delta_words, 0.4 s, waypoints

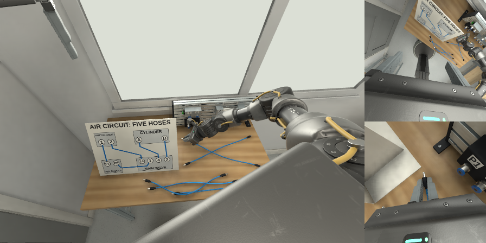R 23 766 485, -54 81 22, 37 0 93, 12. L -255 130 243, 0 100 0, 89 0 46, 110. Base. Head -27 51. Camera 807, 0 78 63, 100 0 0

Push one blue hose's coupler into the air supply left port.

R right 7 up 14 away 5 cw 14 close 12 L near 1 B500500500 E500499
